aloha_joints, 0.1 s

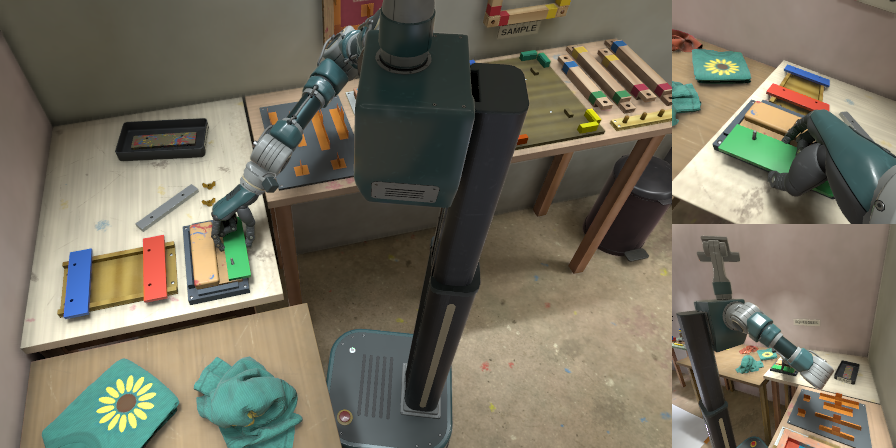R joints 28 51 -73 118 17 -36 67, 391 -18 43, -7 39 -92, 93 36 8, 28, tips 15 17 124, 15 75 125, 7 45 63, -11 42 56, -22 42 51. Torso joints 836. Base. Camera 60 687 1005, 9 -63 -77, -99 -12 -1
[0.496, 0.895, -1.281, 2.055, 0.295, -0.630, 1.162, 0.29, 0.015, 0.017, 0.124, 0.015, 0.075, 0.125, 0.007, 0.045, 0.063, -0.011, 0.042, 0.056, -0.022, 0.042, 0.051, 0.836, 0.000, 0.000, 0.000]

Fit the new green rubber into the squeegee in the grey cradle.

[0.495, 0.896, -1.281, 2.052, 0.297, -0.627, 1.162, 0.14, 0.016, 0.027, 0.123, 0.016, 0.066, 0.124, 0.007, 0.044, 0.063, -0.011, 0.042, 0.056, -0.021, 0.041, 0.051, 0.836, 0.000, 0.000, 0.000]
